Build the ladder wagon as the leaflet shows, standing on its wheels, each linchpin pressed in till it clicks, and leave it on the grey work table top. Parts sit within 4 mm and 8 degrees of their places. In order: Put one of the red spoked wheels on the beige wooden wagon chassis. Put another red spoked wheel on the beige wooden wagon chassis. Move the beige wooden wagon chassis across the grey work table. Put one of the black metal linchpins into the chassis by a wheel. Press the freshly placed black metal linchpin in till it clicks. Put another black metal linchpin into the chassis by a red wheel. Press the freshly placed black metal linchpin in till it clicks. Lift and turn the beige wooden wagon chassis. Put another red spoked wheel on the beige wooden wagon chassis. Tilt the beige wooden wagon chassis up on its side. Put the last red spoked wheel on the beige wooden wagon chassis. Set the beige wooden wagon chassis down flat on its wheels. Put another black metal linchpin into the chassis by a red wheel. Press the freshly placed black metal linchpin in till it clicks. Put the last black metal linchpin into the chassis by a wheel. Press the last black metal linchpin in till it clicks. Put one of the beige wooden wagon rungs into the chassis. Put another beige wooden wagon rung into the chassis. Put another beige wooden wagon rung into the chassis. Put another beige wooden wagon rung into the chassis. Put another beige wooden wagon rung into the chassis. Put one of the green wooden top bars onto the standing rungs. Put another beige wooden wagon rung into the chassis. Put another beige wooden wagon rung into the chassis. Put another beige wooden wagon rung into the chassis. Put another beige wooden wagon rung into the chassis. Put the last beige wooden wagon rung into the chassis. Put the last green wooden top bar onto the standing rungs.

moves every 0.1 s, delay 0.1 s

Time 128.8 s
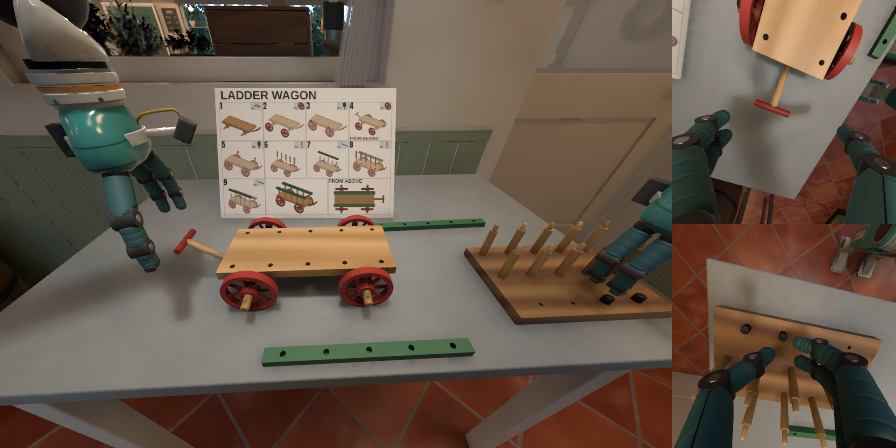C536 R602564305499600500405499467020t500481646i512518646m488518646e629455257 L439548312500600499539499408119t500569645i512433647m488433647e387472264 E497536

L450497493500491500500
L451497493500492500500
L452497493500492501500
L455497493500492501500e486487476
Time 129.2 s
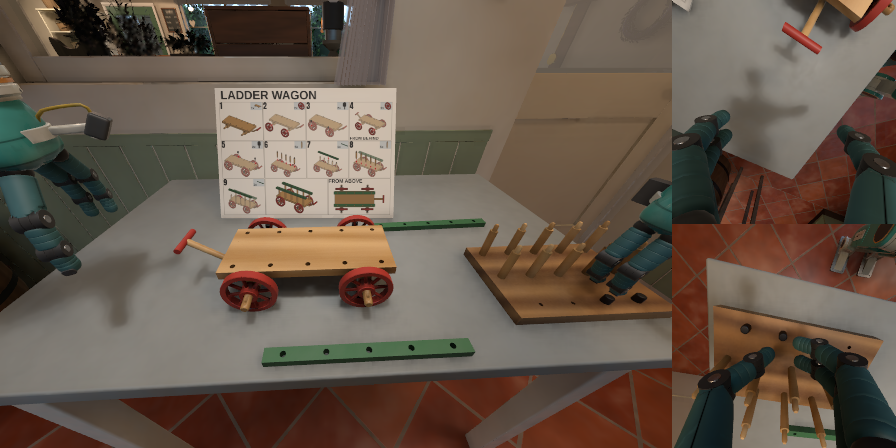C536 R602564305499600500405499467020t500481646i512518646m488518646e629455257 L417547308501600500550500414119t500569645i512433647m488433647e376468251 E497536

L464497494500493500500
L475498496500495500500
L487500498
L496499500
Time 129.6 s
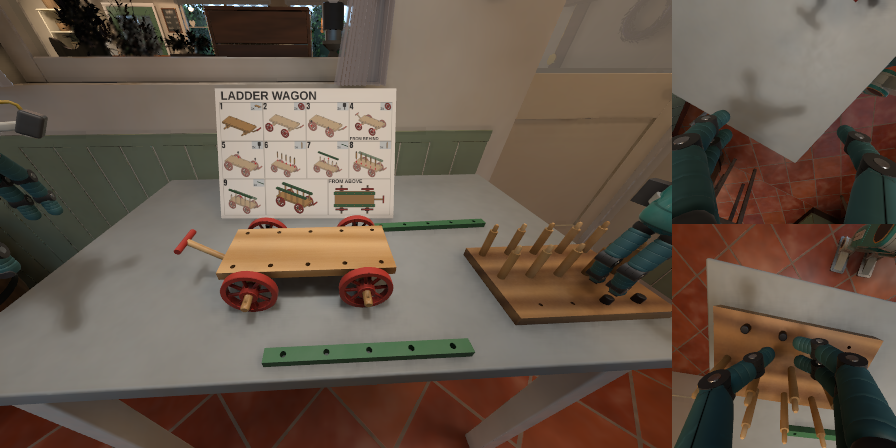C536 R602565305499600500405499467020t500481646i512518646m488518646e629455257 L403546306500600500558500419119t500569645i512433647m488433647e372464243 E497536

hold
L500500500
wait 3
R501500500
hold
hold
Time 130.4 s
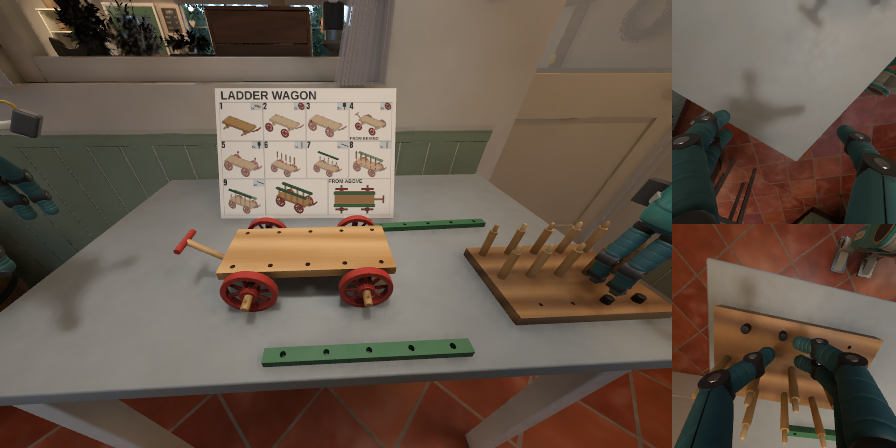C536 R602565305499600500405499467020t500481646i512518646m488518646e629455257 L403546306500600500558500419119t500569645i512433647m488433647e371464242 E497536

hold
R501508499500500499500
R501515498e496505508
R501517498
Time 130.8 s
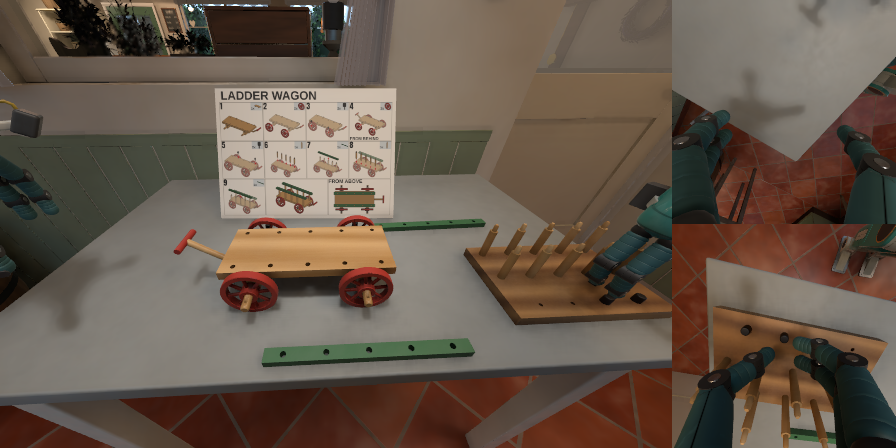C536 R602568305500600500405500467020t500481646i512518646m488518646e628456259 L403546306500600500558500419119t500569645i512433647m488433647e371464242 E497536

R500514500t500505500i500496500m500497500
R500508500i500495500m500496500
R500504500t500505500i500495500m500496500
Rt500505500i500495500m500496500
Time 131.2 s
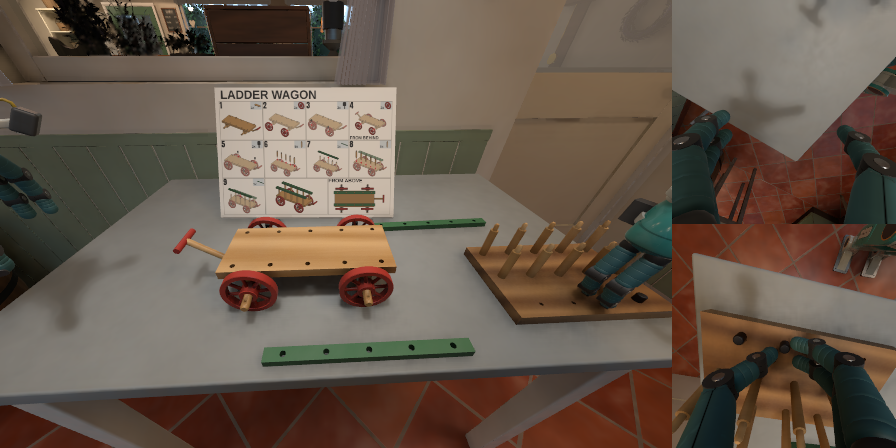C536 R602571305500600500405500468013t500485646i512514647m488516646e628458260 L403545306500600500558500419119t500569645i512433647m488433647e371464242 E497536

Rt500505500i500495500m500496500
Rt500505500i500495500m500496500
Rt500501500i500500499m500496501
Ri500500499m500496500
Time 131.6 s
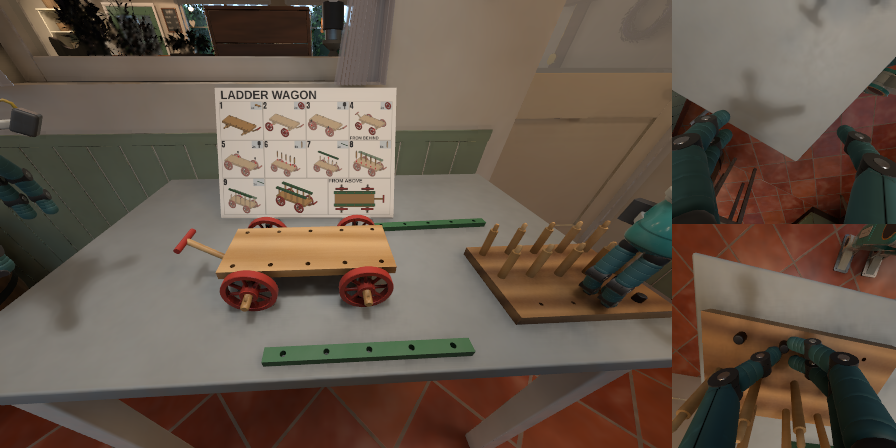C536 R602571305500600500405500468006t500488646i512511647m488511646e628458261 L403546306500600500558500419119t500569645i512433647m488433647e371464242 E497536

Rm500495500
Rm500494500
Rt500507497i500495498m500496498
R500500499t500513494i500490496m500493496
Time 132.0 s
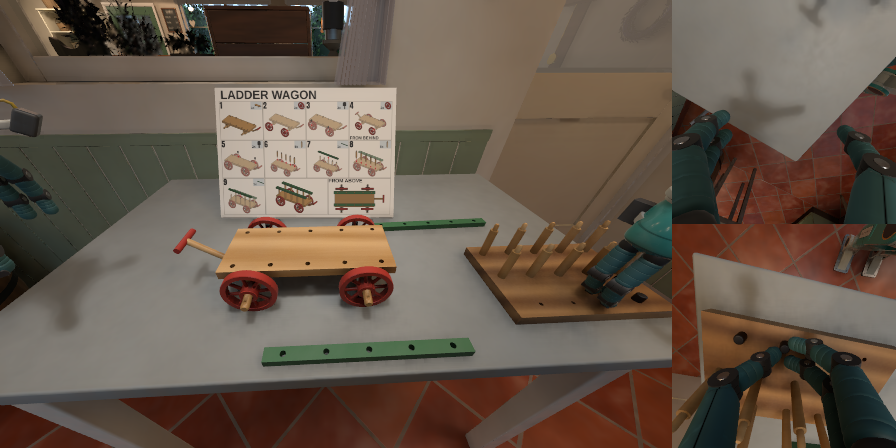C536 R602571305501600500405501468003t500489646i512513647m488506647e628458261 L403546306500600500558500419119t500569645i512433647m488433647e371464242 E497536

R500490499500499500500t500517492i500487495m500491495
R498477500500495500500t500514493m500493496
R489468499500485500500t500512494i500485494
R478468498500476499500i500484494
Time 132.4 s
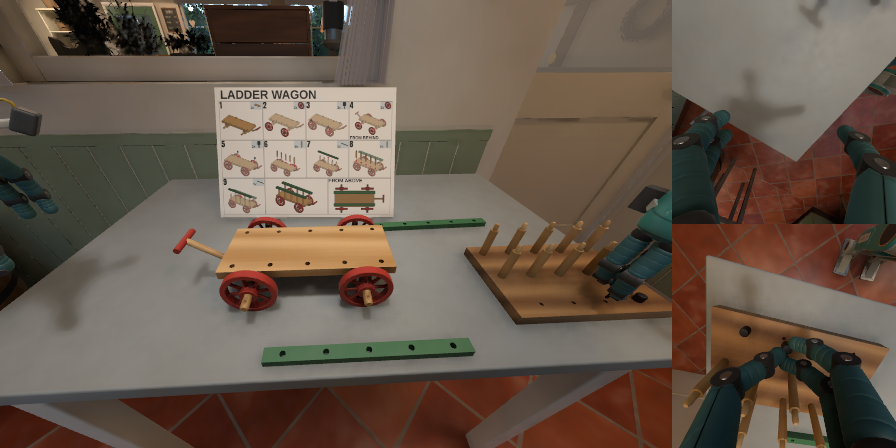C536 R601565305500600500408501461000t500493644i512513647m488501644e629455258 L403545306500600500558500419119t500569645i512433647m488433647e371464242 E497536

R464478497500472499500t500511495i500484493e492488507
R452489496499472499500
R447495496499473499500
R446498495499474499500
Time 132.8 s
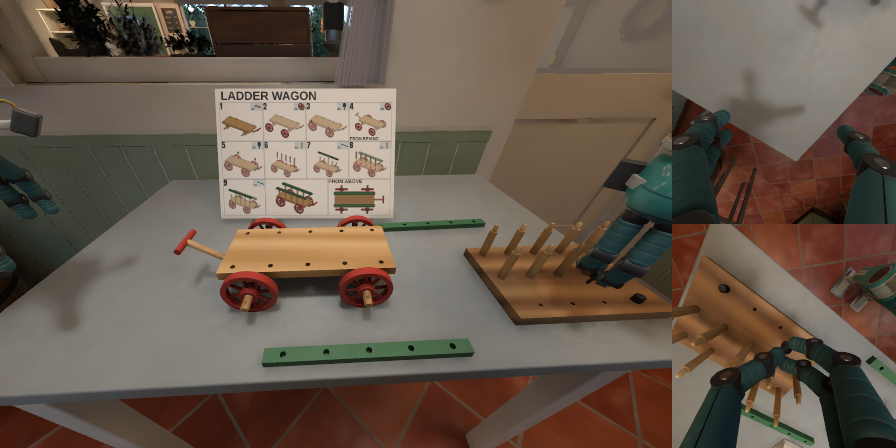C536 R584557303502600500431502427000t500493644i512513647m488501643e626450260 L403546306500600500558500419119t500569645i512433647m488433647e371464242 E497536

R446498495499474499500
R447498495499474500500e470499530
R447497495500474500500
R447497495500474499500
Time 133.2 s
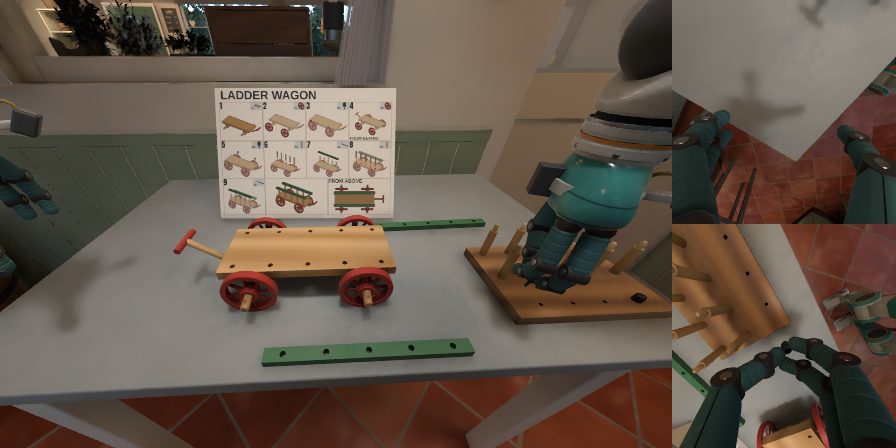C536 R561555300503600500466501406000t500493644i512513647m488501643e614450273 L403546306500600500558500419119t500569645i512433647m488433647e371464242 E497536

R446497495500474500500
R447498495499474500500e458501524
R447498495499474499500
R447497495499474499500
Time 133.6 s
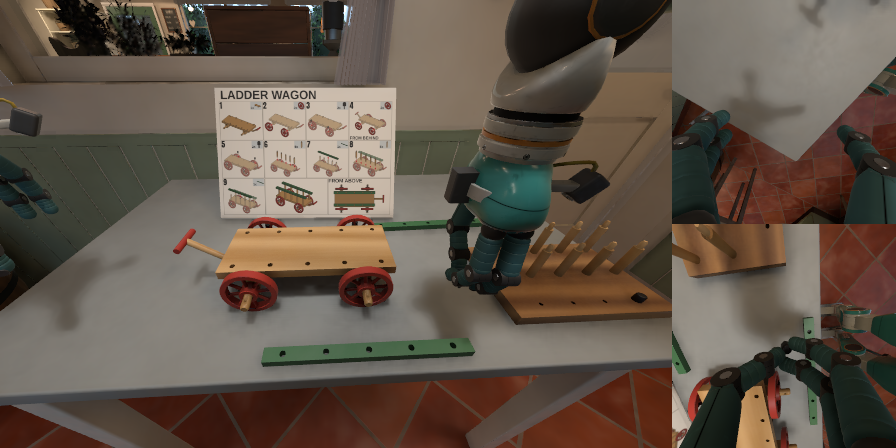C536 R537554298504600501506501400000t500493644i512513647m488501643e597451285 L403545306500600500558500419119t500569645i512433647m488433647e371464242 E497536

R447497495499474500500
R447497496499474500500
R448498495499474499500e451504510
R447498495499474499500e450504506
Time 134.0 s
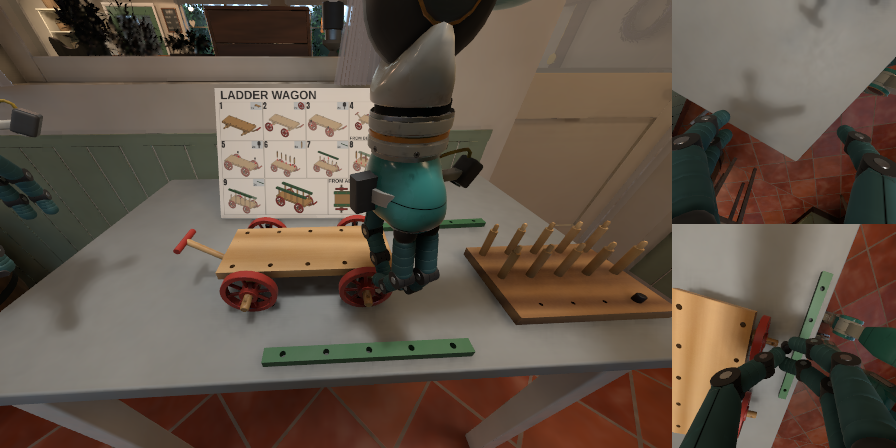C536 R511553295505600501549498413000t500493644i512513647m488501643e571454293 L403546306500600500558500419119t500569645i512433647m488433647e371464242 E497536

R447497495499474499500t500511495i500483493m500496498
R447497495499474500500
R448498495499474500500
R448498496500473499500
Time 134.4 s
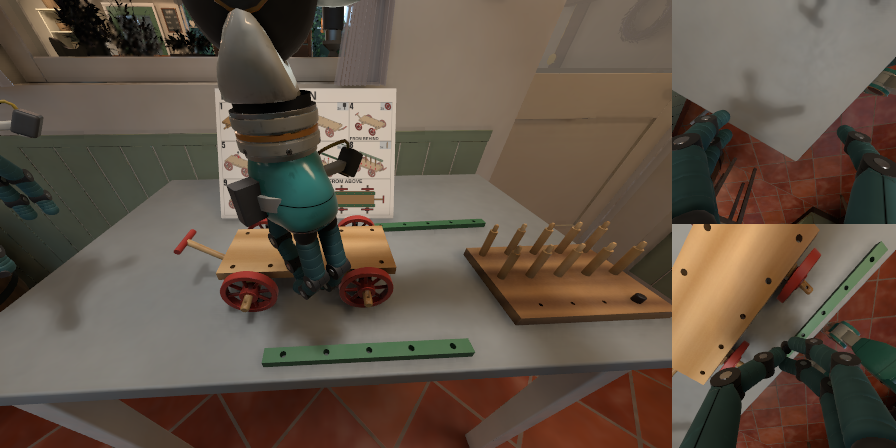C536 R490552293506600501576496435000t500493644i512512647m488501643e555457293 L403546306500600500558500419119t500569645i512433647m488433647e371464242 E497536

R451502497500473499500
R457507498499474499500
R473514501499478500500
R488518504500484500500
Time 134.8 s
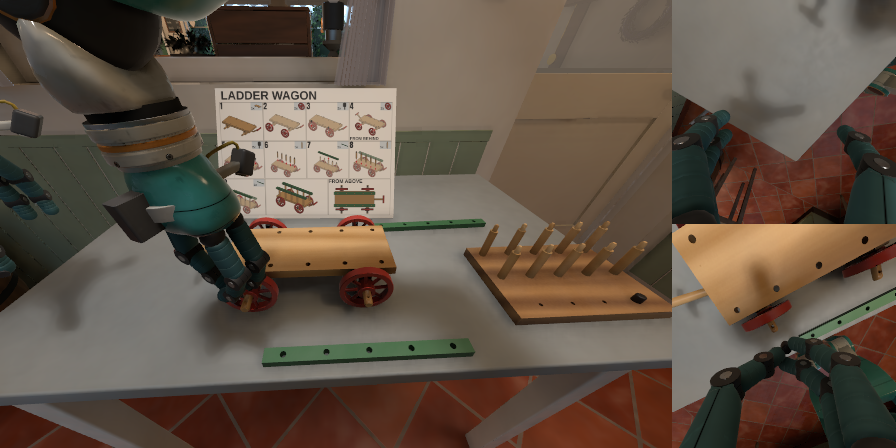C536 R470554292508600502595493470000t500493644i512512647m488501643e536463290 L403546306500600500558500419119t500569645i512433647m488433647e371464242 E497536

R497513504500491500500
hold
R500500500
hold
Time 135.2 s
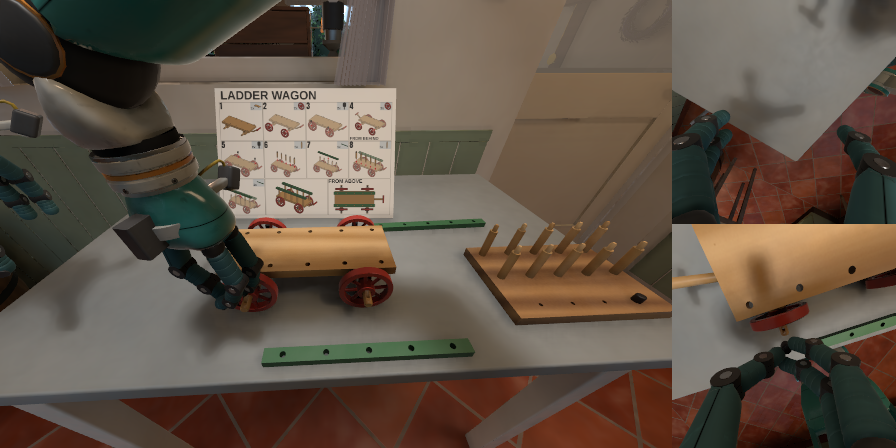C536 R469559293508600502598493481000t500493644i512512647m488501643e532468289 L403546306500600500558500419119t500569645i512433647m488433647e371464242 E497536

hold
R500501502501500499500
R500502504501500498500
R501502505501500498500t500511495i500483492
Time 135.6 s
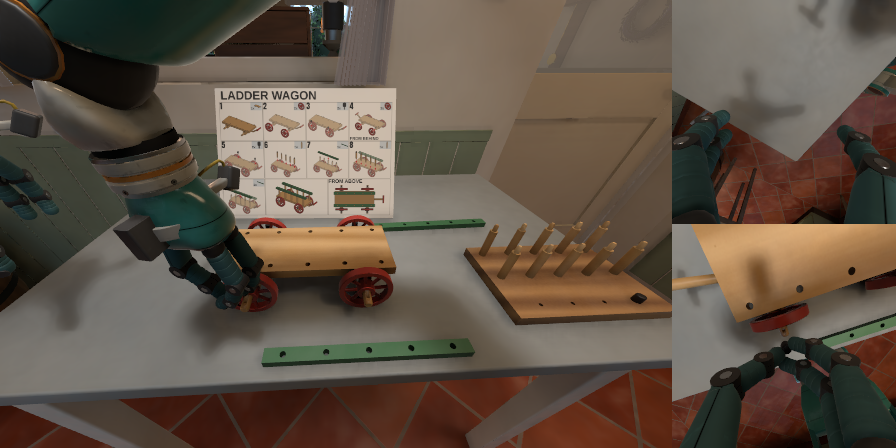C536 R469559293509600503598492481000t500493644i512512647m488501643e532468289 L403546306500600500558500419119t500569645i512433647m488433647e371464242 E497536

R501503505501500498500
R501503505501499498500
R501504503
R500504502501500499500
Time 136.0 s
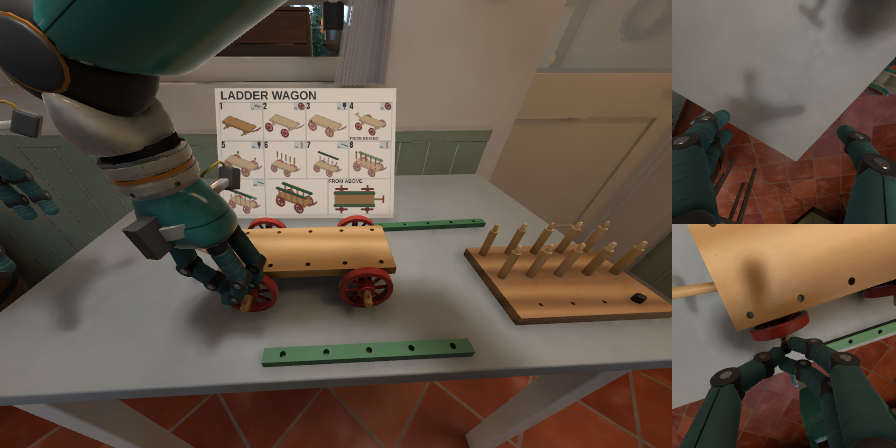C536 R469560296511599505598490482000t500493645i512512647m488501643e530469288 L403546306500600500558500419119t500569645i512433647m488433647e371464242 E497536

R500504501
R500503500
R500502500
R500502500
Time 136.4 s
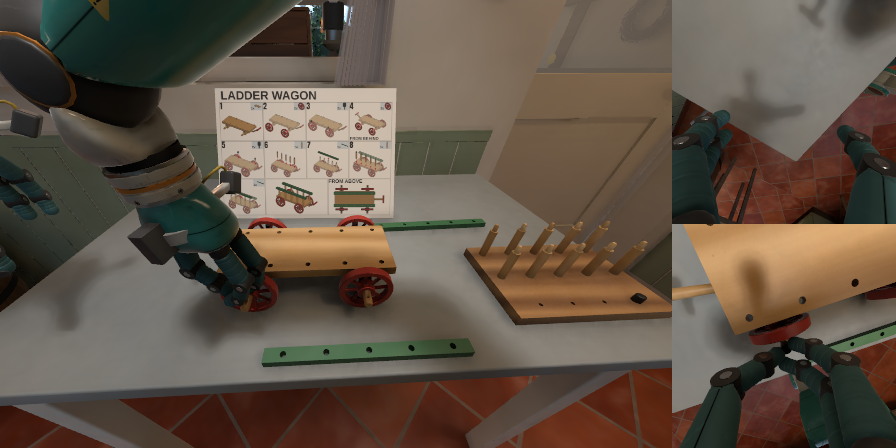C536 R469562296512599505598489481000t500493645i512512647m488501643e529470287 L403546306500600500558500419119t500569645i512433647m488433647e371464242 E497536

R500502500
R500503500
R500505500
R500506500
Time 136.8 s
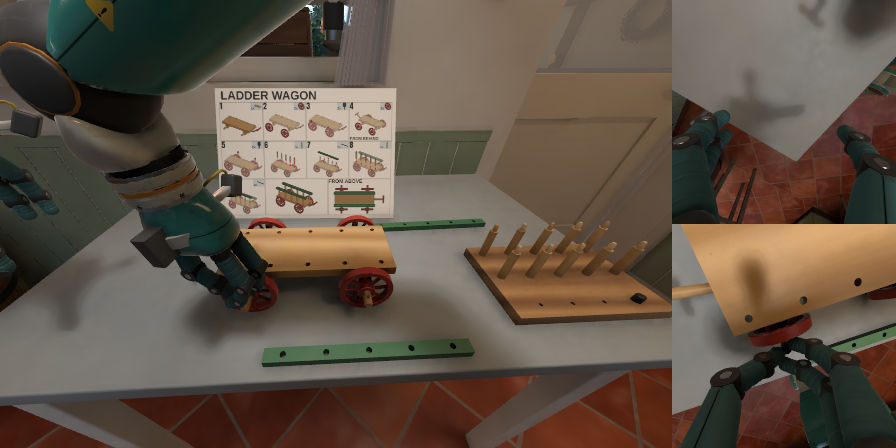C536 R469563296512599505598489481000t500493644i512512646m488501643e529470287 L403546306500600500558500419119t500569645i512433647m488433647e371464242 E497536

R500499500
hold
hold
hold
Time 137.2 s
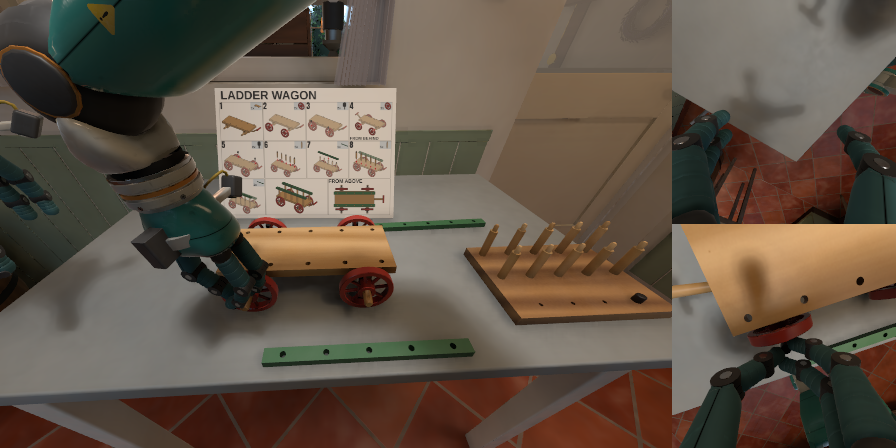C536 R469563296512599505598489481000t500492645i512512646m488501643e529471287 L403546306500600500558500419119t500569645i512433647m488433647e371464242 E497536

hold
hold
hold
hold
R501501500
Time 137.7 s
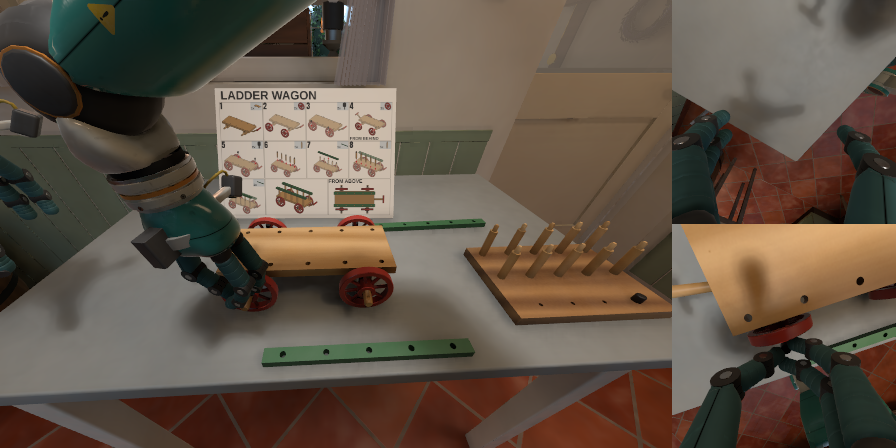C536 R469563296512599505598489481000t500492645i512512646m488501643e529471287 L403546306500600500558500419119t500569645i512433647m488433647e371464242 E497536

R501502500
R500502500499500500500t500510496i500482492
R500503500
R501504500
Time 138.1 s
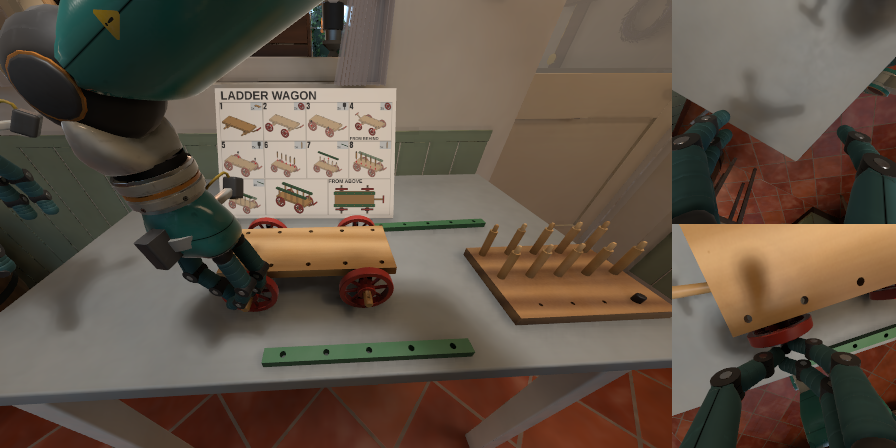C536 R469563296512599505598489481000t500492645i512512646m488501643e529472287 L403546306500600500558500419119t500569645i512433647m488433647e371464242 E497536

hold
R500502500
hold
hold
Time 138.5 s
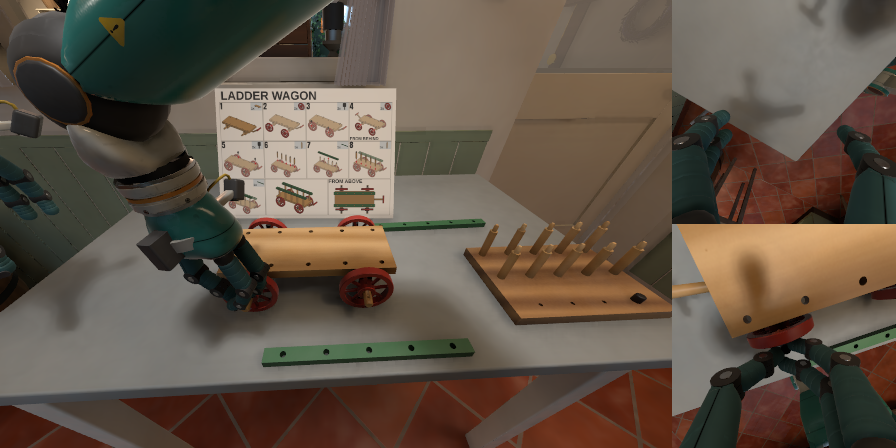C536 R469564296512599505598489481000t500492645i512512646m488500643e529472287 L403546306500600500558500419119t500569645i512433647m488433647e371464242 E497536

Rt500508497i500488495m500497499
R501501500t500502499i500496499m500499500
Rt500499500i500501500m500501500
Rt500498500i500502500m500502500
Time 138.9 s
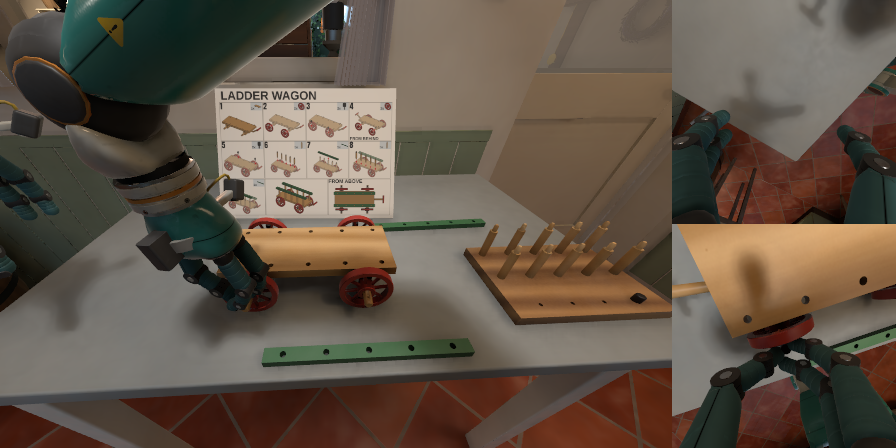C536 R469564296512599504598489481000t500492645i512512647m488501644e529472287 L403546306500600500558500419119t500569645i512433647m488433647e371464242 E497536

Rt500496500i500503500m500504500
Rt500495500i500504500m500506500
Rt500491500i500507500m500512502
Rt500493500i500504500m500512502
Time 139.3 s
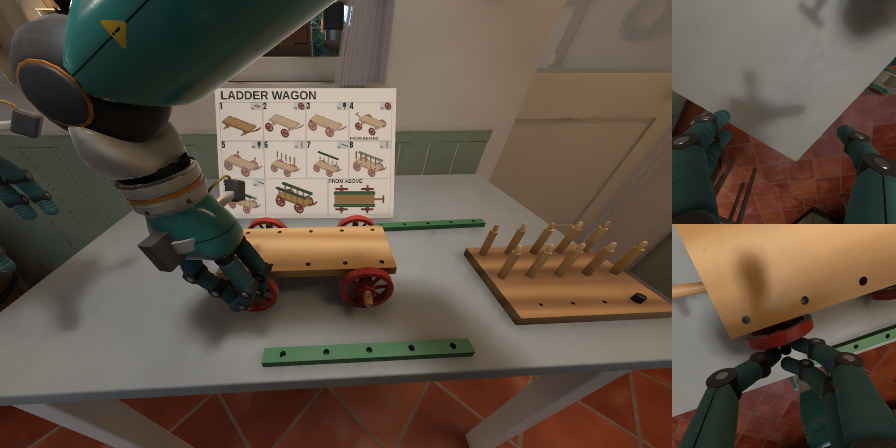C536 R469564296512599504598489481005t500488645i512516647m488504644e529472287 L403546306500600500558500419119t500569645i512433647m488433647e371464242 E497536

R500494499i500501500m500509502
R499486499500499500500m500505501
R497486499499495503500m500503501
R496493497498491506500i500499500
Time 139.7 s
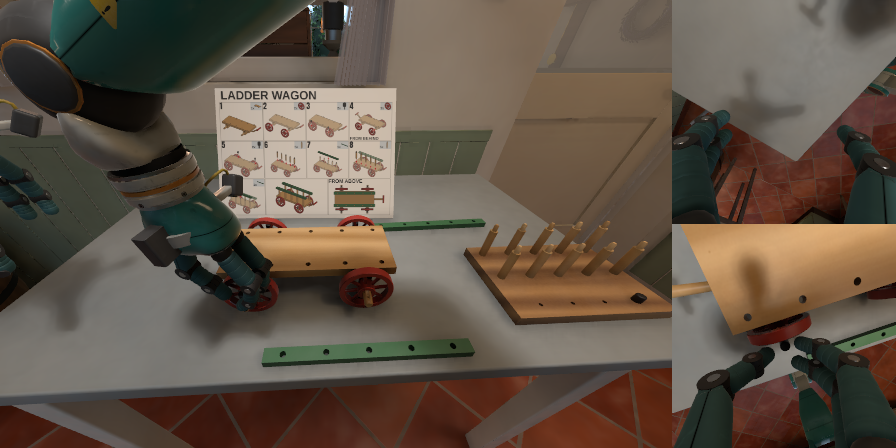C536 R469561296512599505598489482019t500481645i512519647m488516646e530470288 L403546306500600500558500419119t500569645i512433647m488433647e371464242 E497536

R495498496498489507500
R495500496498489507500
R496500497499493504500
R498500500500497502500
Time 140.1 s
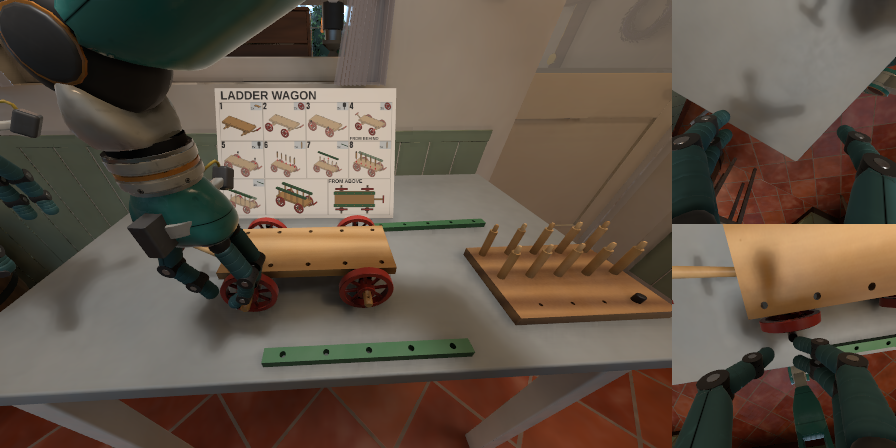C536 R467559294502600503600498497020t500481645i512518647m488517646e534469289 L403546306500600500558500419119t500569645i512433647m488433647e371464242 E497536

hold
hold
R501502500
R501504501499501499500
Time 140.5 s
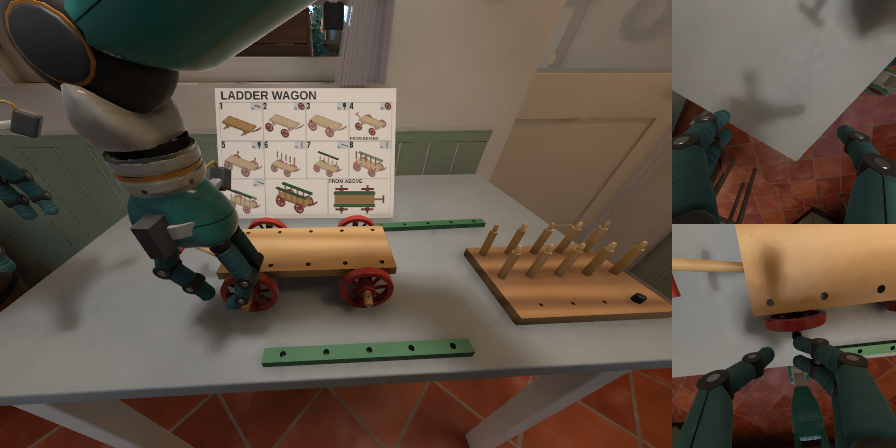C536 R466559294500600502600500500020t500481645i512518647m488517646e535469290 L403546306500600500558500419119t500569645i512433647m488433647e371464242 E497536

R501505501
R501504500
R502504500
R502505500
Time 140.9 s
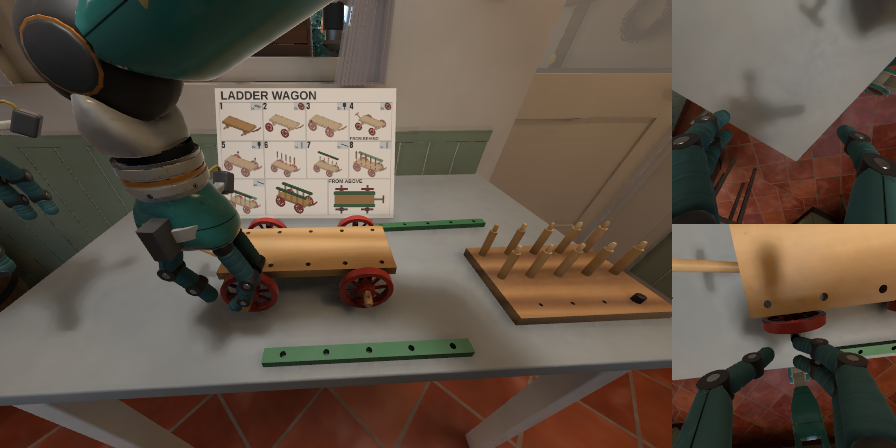C536 R467561294501600502600499499019t500481645i512517646m488517646e535470289 L403546306500600500558500419119t500569645i512433647m488433647e371464242 E497536

R501506500i500502501
R501506500
R501507500
R501507500i500505502
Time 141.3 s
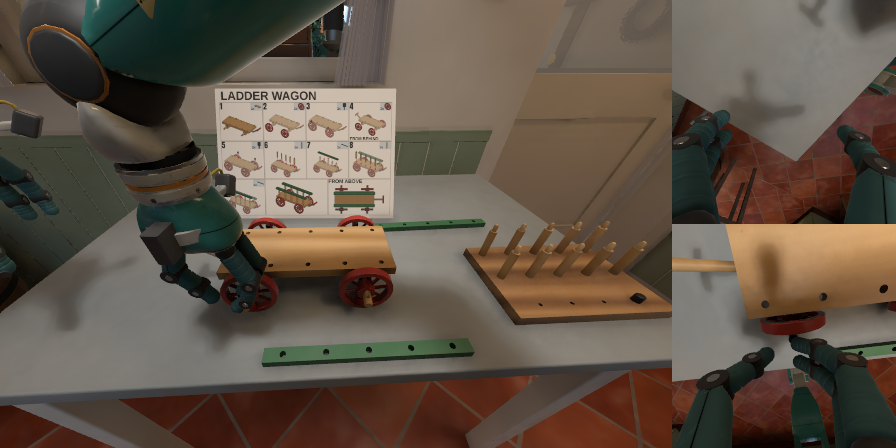C536 R467562294501600502600499499018t500481645i512515645m488517646e535471290 L403546306500600500558500419119t500569645i512433647m488433647e371464242 E497536

R500508500i500506503
R500508500i500506504
Ri500507504
R501505499i500507504
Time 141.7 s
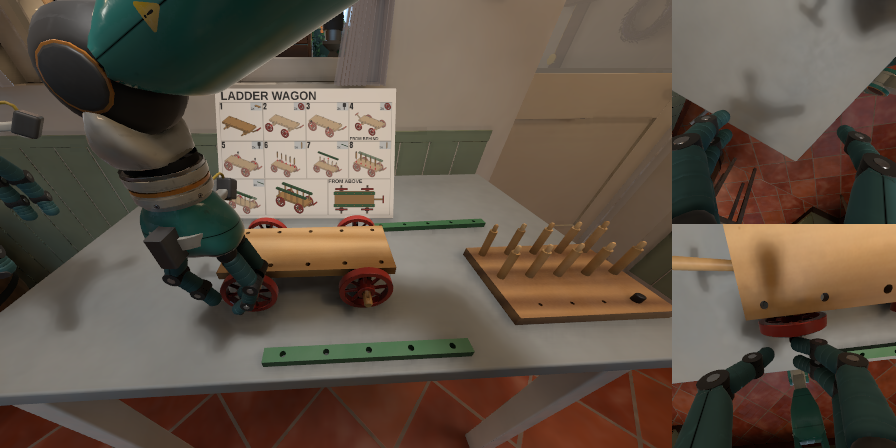C536 R467563295501600502600499499018t500481645i512515645m488517646e534472289 L403546306500600500558500419119t500569645i512433647m488433647e371464242 E497536

Ri500507504
Ri500508504
R500503499
R497493498i500509505
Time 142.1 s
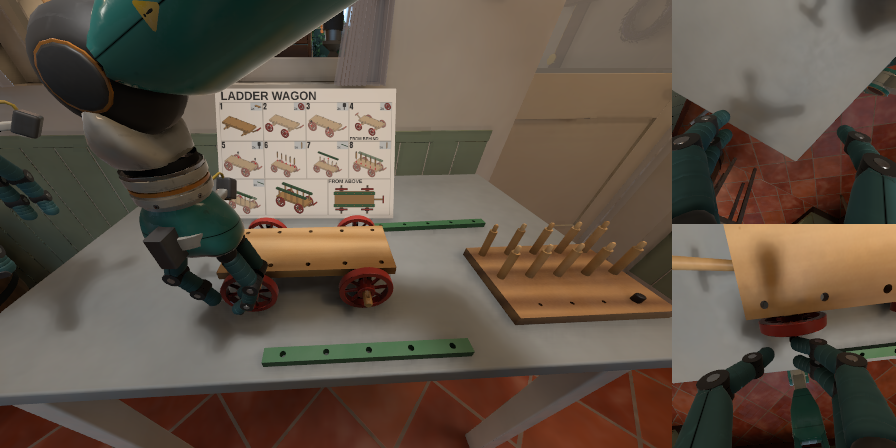C536 R467563294501600502600499499018t500481645i512515645m488517646e534472289 L403546306500600500558500419119t500569645i512433647m488433647e371464242 E497536

R495481496i500509504
R499470496500502500500i500502501
R508469496500504500500i500496498
R526482498499504500500i500495497
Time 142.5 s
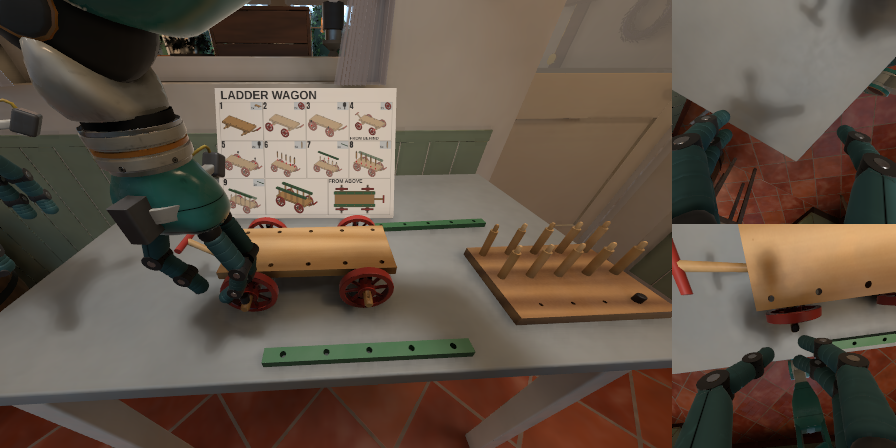C536 R467553293501600502600499497022t500481645i512523649m488517646e535466290 L403546306500600500558500419119t500569645i512433647m488433647e371464242 E497536

R543496501499504500500i500496498
R551502503499504500500
R551503503500504500500
R551503503500504500500
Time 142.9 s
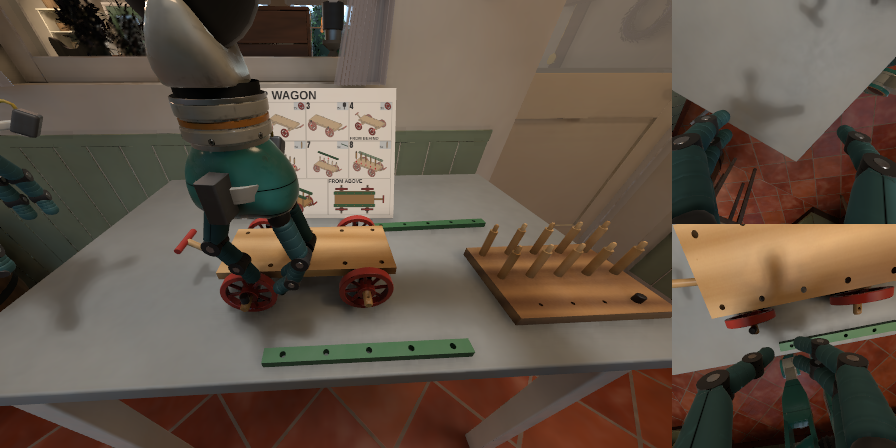C536 R485551294501600502600499491020t500481645i512519647m488517646e550460293 L403546306500600500558500419119t500569645i512433647m488433647e371464242 E497536

R551503503499504500500e545491499
R551502503499504500500
R551502503500503499500
R551503502499503499500
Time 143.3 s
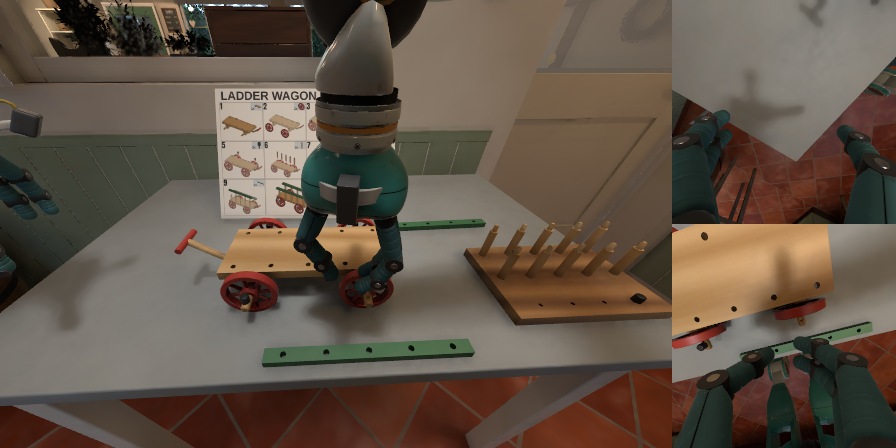C536 R508552295500600501599500485020t500481645i512518647m488517646e571457293 L403546306500600500558500419119t500569645i512433647m488433647e371464242 E497536

R551503503499504500500
R552503503500505500500e543494485
R552503503500504499500e541493482
R551502503500504500500e540495480
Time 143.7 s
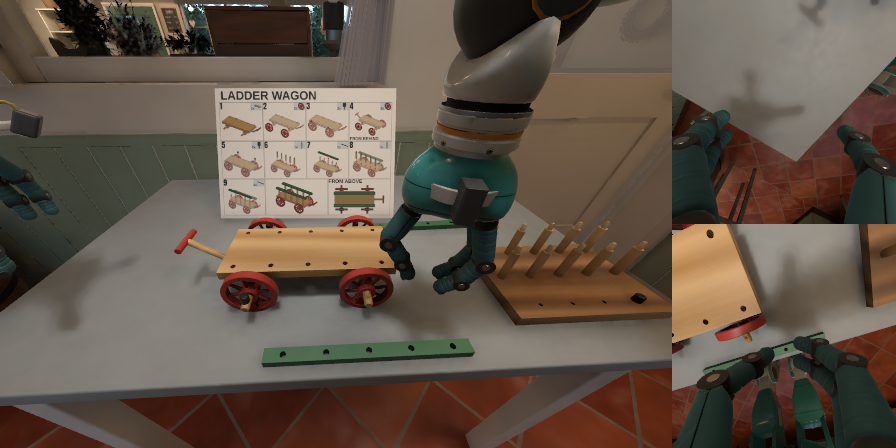C536 R531553297500600501598500479020t500481645i512518647m488517646e591454288 L403546306500600500558500419119t500569645i512433647m488433647e371464242 E497536

R551502503500504500500e540496477
R551503503499504500500e537497475
R552502504500504499500
R551503503500504499500
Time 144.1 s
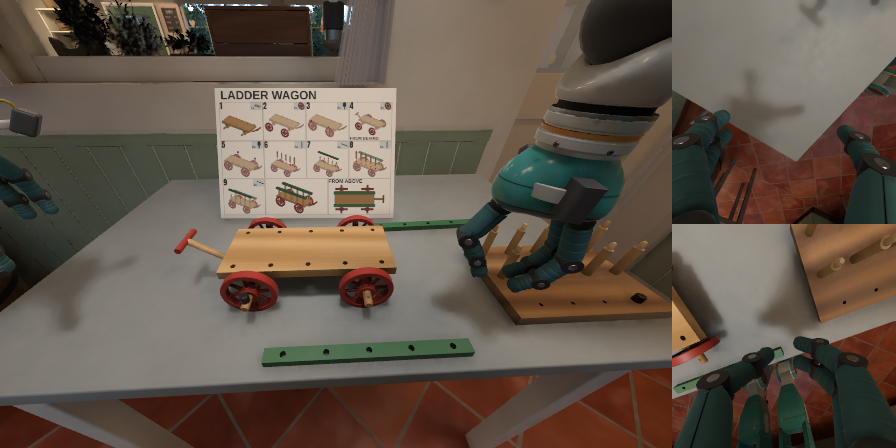C536 R553554298500600501596500473020t500481645i512518647m488517646e609452278 L403545306500600500558500419119t500569645i512433647m488433647e371464242 E497536

R551503502499504500500
R551502504500504500500
R552502503500504499500e523496472
R551502503500504499500e519496474
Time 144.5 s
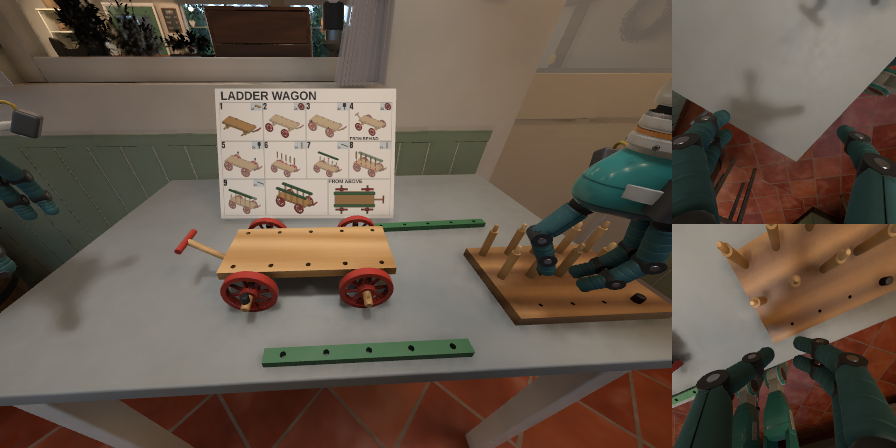C536 R576555300500600500594500467020t500481645i512518647m488517646e623452265 L403546306500600500558500419119t500569645i512433647m488433647e371464242 E497536

R551502504500504500500e517497474
R552502503500504500500
R551503503500504500500
R548507502500504500500
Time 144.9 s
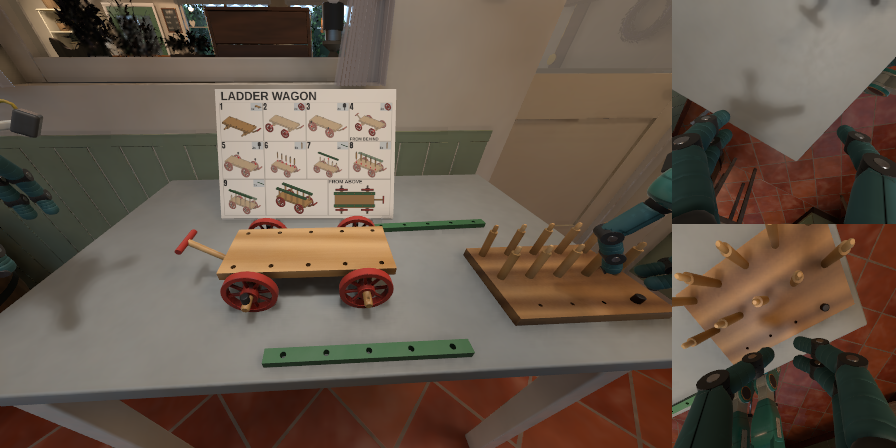C536 R599556301500600500592500461020t500481645i512518647m488517646e631451253 L403546306500600500558500419119t500569645i512433647m488433647e371464242 E497536

R543511503500504499500
R528517502500503499500
R512519501500502500500
R504513500
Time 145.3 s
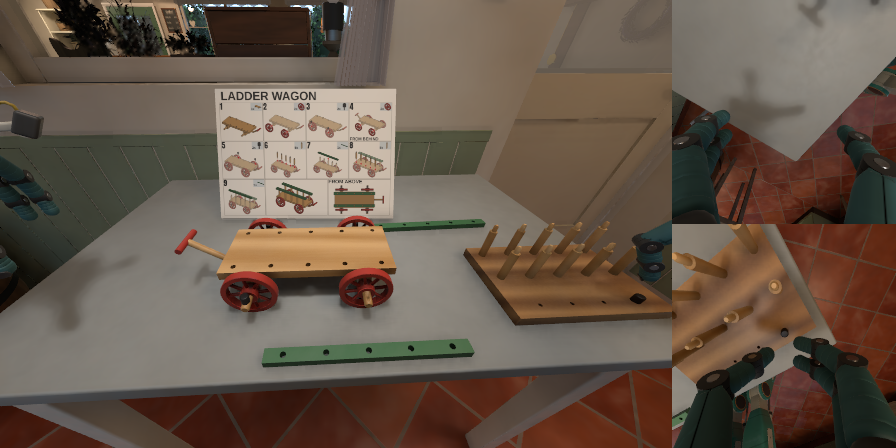C536 R614562302500600499590500457020t500481645i512518647m488517646e634453249 L403546306500600500558500419119t500569645i512433647m488433647e371464242 E497536

hold
hold
hold
R498508500
R497517501
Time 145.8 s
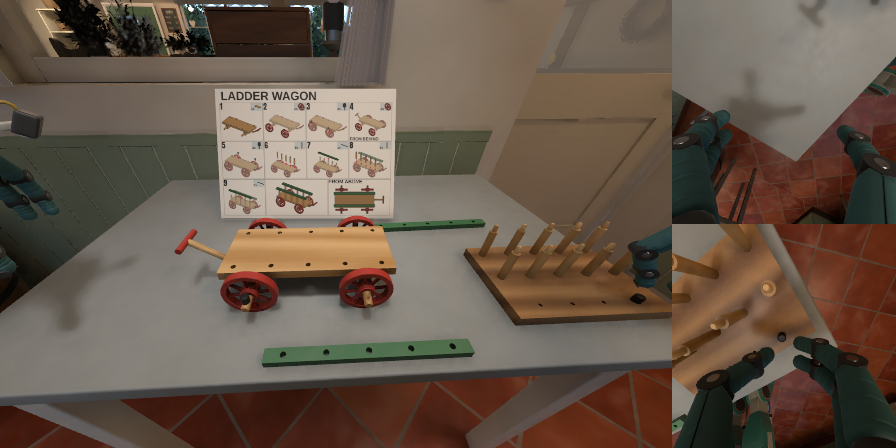C536 R615565302500600500590500456020t500481645i512518647m488517646e633456251 L403546306500600500558500419119t500569645i512433647m488433647e371464242 E497536

R499519501501501499500e495507512
R500515501t500503500i500495499m500496500
R500508500500500500500t500504500i500494499
R500503500t500504500i500495500m500495500
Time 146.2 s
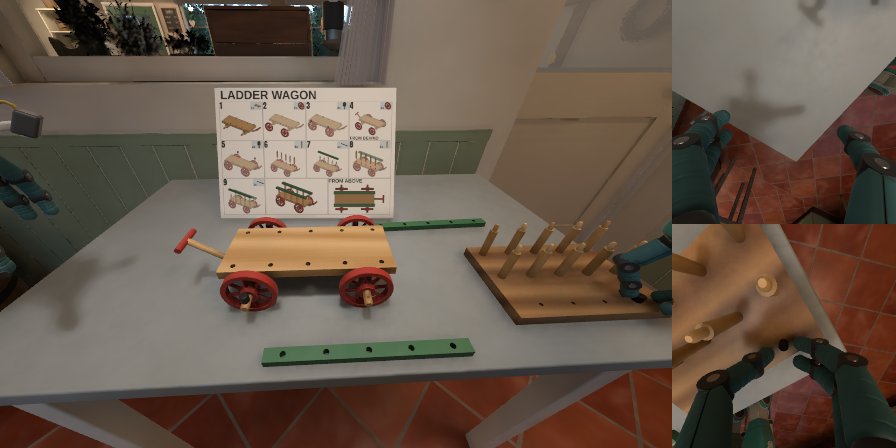C536 R614571303501600500590499456019t500481645i512518647m488517646e632457254 L403546305500600500558500419119t500569645i512433647m488433647e371464242 E497536

Rt500504500i500496500m500495500
R500501500t500504500i500496500m500495500
Rt500504500i500495500m500495500
Rt500504500i500495500m500495500
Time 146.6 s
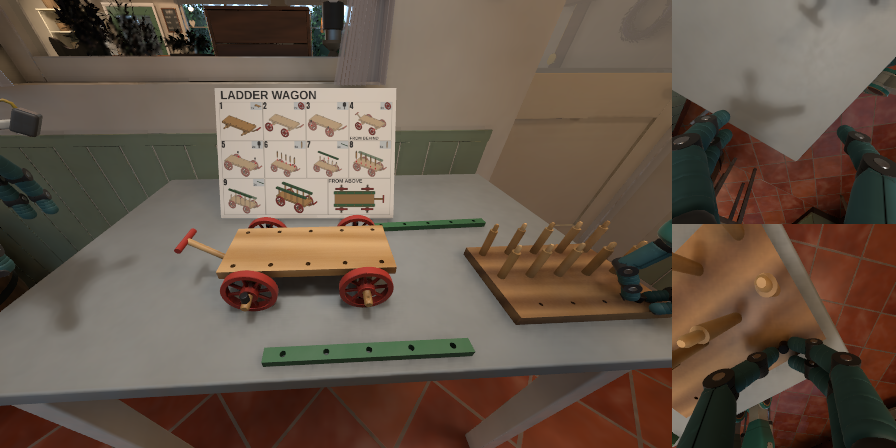C536 R614572303500600500590500456008t500486645i512512646m488511646e631458255 L403546306500600500558500419119t500569645i512433647m488433647e371464242 E497536

Rt500499500i500501500m500495500
Rt500502499i500497499m500499499
Rt500508496i500493497m500496497
Rt500514494i500488496m500492496
